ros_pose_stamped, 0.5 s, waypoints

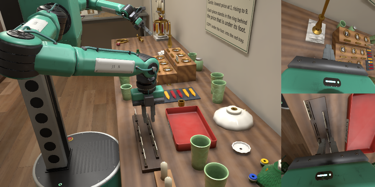R 403 -504 833, 1 0 -100, 100 -1 1, 18. L 562 355 945, 66 -26 -70, -8 -96 27, 0. Base. Camera 304 -1229 1313, 9 89 -46, 99 -14 -6
right_pose: {position: {x: 0.4029, y: -0.5038, z: 0.8333}, orientation: {x: 0.709, y: 0.705, z: 0.004, w: 0.003}}
right_gripper: {position: 0.0176}
left_pose: {position: {x: 0.5617, y: 0.3550, z: 0.9452}, orientation: {x: 0.923, y: 0.011, z: 0.357, w: 0.143}}
left_gripper: {position: 0.0000}
base: {forward: 0.0000, left: 0.0000, turn_left: 0.000}

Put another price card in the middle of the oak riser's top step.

right_pose: {position: {x: 0.4044, y: -0.5021, z: 0.8014}, orientation: {x: 0.709, y: 0.705, z: 0.005, w: 0.003}}
left_pose: {position: {x: 0.5619, y: 0.3550, z: 0.9451}, orientation: {x: 0.923, y: 0.011, z: 0.357, w: 0.143}}
left_gripper: {position: 0.0004}
base: {forward: 0.0001, left: 0.0000, turn_left: 0.000}
